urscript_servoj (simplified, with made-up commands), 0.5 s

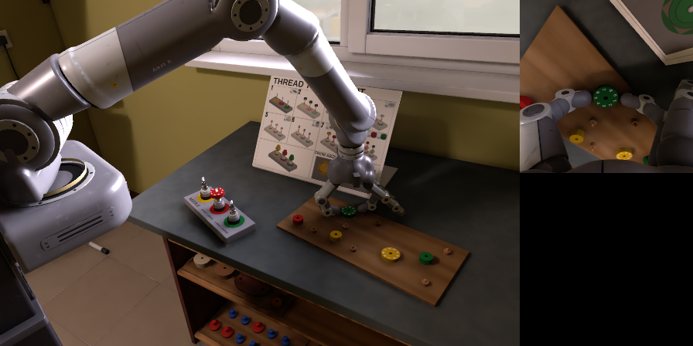R joints 30 63 19 82 -39 45 28, 654 -190 771, 0 0 -100, 77 -64 0, 46, tips 0 -36 157, 30 121 160, 0 33 159, -30 125 157. Torso joints 801. Camera -31 -678 1406, 54 66 -51, 74 -67 -9
servoj([0.5288, 1.0977, 0.3269, 1.4383, -0.6803, 0.7920, 0.4927])
rq_move(179)
set_thumb([0.000, -0.036, 0.157])
set_index([0.030, 0.121, 0.160])
set_middle([0.000, 0.033, 0.159])
set_ring([-0.030, 0.125, 0.157])
set_torso([0.801])

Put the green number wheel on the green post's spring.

servoj([0.5286, 1.1023, 0.3266, 1.4356, -0.6801, 0.7916, 0.4919])
rq_move(201)
set_thumb([0.000, -0.028, 0.158])
set_index([0.030, 0.125, 0.157])
set_middle([0.000, 0.026, 0.160])
